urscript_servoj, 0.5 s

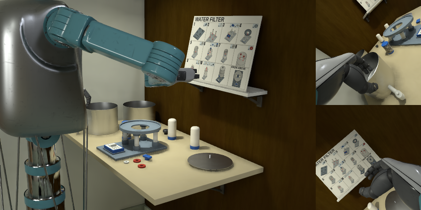R joints 66 59 -93 123 -28 -50 -172, 522 -144 409, 57 81 -14, 82 -58 -4, 36, tips 15 21 124, 23 72 125, 6 72 125. L joints -15 53 17 72 104 -47 -68, 369 563 156, 19 -7 -98, -93 31 -20, 40, tips 15 -19 125, 24 -74 126, 7 -74 125. Torso joints 408. Base. Camera -327 -1291 618, 52 82 -23, 84 -54 1
servoj([1.1596, 1.0220, -1.6275, 2.1532, -0.4894, -0.8764, -2.9941]) # right
rq_move(160) # right
set_thumb([0.015, 0.021, 0.124]) # right
set_index([0.023, 0.072, 0.125]) # right
set_middle([0.006, 0.072, 0.125]) # right
servoj([-0.2645, 0.9196, 0.3014, 1.2535, 1.8095, -0.8132, -1.1927]) # left
rq_move(149) # left
set_thumb([0.015, -0.019, 0.125]) # left
set_index([0.024, -0.074, 0.126]) # left
set_middle([0.007, -0.074, 0.125]) # left
set_torso([0.408])
set_base([0.000, 0.000, 0.0000])

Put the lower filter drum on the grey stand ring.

rq_move(159) # right
set_thumb([0.015, 0.022, 0.124]) # right
servoj([-0.0807, 0.8385, 0.2224, 1.0087, 1.8282, -0.9132, -1.4442]) # left
set_thumb([0.015, -0.020, 0.125]) # left
set_middle([0.007, -0.075, 0.125]) # left
set_base([0.000, 0.000, 0.0001])
